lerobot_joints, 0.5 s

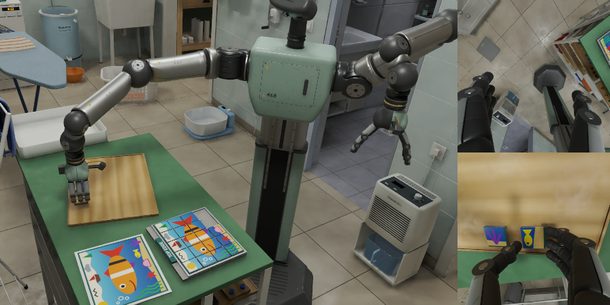R joints 92 58 -123 46 -73 18 50, 487 -663 48, -11 -5 -99, 86 50 -12, 39, tips 0 -29 145, 23 27 147, 0 27 147, -23 28 147. L joints -20 139 37 113 -75 44 -126, 454 304 382, 0 0 -100, 0 -100 0, 126, tips 0 76 145, 23 -74 147, 0 -74 147, -23 -74 147. Torso joints 819. Base. Camera 1637 46 1003, -85 -14 -51, -20 98 7
{"right_j1.pos": 92.1, "right_j2.pos": 58.1, "right_j3.pos": -123.3, "right_j4.pos": 46.3, "right_j5.pos": -72.9, "right_j6.pos": 17.9, "right_j7.pos": 49.9, "right_grip.pos": 31, "right_thumb_x.pos": 0.0, "right_thumb_y.pos": -29.3, "right_thumb_z.pos": 145.3, "right_index_x.pos": 23.0, "right_index_y.pos": 27.3, "right_index_z.pos": 146.9, "right_middle_x.pos": 0.0, "right_middle_y.pos": 27.5, "right_middle_z.pos": 147.0, "right_ring_x.pos": -23.0, "right_ring_y.pos": 28.2, "right_ring_z.pos": 147.3, "left_j1.pos": -19.9, "left_j2.pos": 139.1, "left_j3.pos": 36.9, "left_j4.pos": 113.2, "left_j5.pos": -74.7, "left_j6.pos": 43.7, "left_j7.pos": -125.9, "left_grip.pos": 100, "left_thumb_x.pos": 0.0, "left_thumb_y.pos": 75.7, "left_thumb_z.pos": 144.9, "left_index_x.pos": 23.0, "left_index_y.pos": -74.1, "left_index_z.pos": 146.5, "left_middle_x.pos": 0.0, "left_middle_y.pos": -74.1, "left_middle_z.pos": 146.5, "left_ring_x.pos": -23.0, "left_ring_y.pos": -74.1, "left_ring_z.pos": 146.5, "t1.pos": 818.7, "forward.pos": 0.0, "left.pos": 0.0, "turn_left.pos": 0.0}

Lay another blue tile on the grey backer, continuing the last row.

{"right_j1.pos": 92.3, "right_j2.pos": 58.5, "right_j3.pos": -123.0, "right_j4.pos": 47.2, "right_j5.pos": -73.1, "right_j6.pos": 17.3, "right_j7.pos": 50.3, "right_grip.pos": 31, "right_thumb_x.pos": 0.0, "right_thumb_y.pos": -29.0, "right_thumb_z.pos": 145.3, "right_index_x.pos": 23.0, "right_index_y.pos": 27.4, "right_index_z.pos": 146.8, "right_middle_x.pos": 0.0, "right_middle_y.pos": 27.6, "right_middle_z.pos": 146.9, "right_ring_x.pos": -23.0, "right_ring_y.pos": 28.0, "right_ring_z.pos": 147.3, "left_j1.pos": -19.9, "left_j2.pos": 139.1, "left_j3.pos": 36.9, "left_j4.pos": 113.2, "left_j5.pos": -74.7, "left_j6.pos": 43.7, "left_j7.pos": -125.9, "left_grip.pos": 100, "left_thumb_x.pos": 0.0, "left_thumb_y.pos": 75.7, "left_thumb_z.pos": 144.9, "left_index_x.pos": 23.0, "left_index_y.pos": -74.1, "left_index_z.pos": 146.5, "left_middle_x.pos": 0.0, "left_middle_y.pos": -74.1, "left_middle_z.pos": 146.5, "left_ring_x.pos": -23.0, "left_ring_y.pos": -74.1, "left_ring_z.pos": 146.5, "t1.pos": 818.7, "forward.pos": 0.0, "left.pos": 0.0, "turn_left.pos": 0.0}
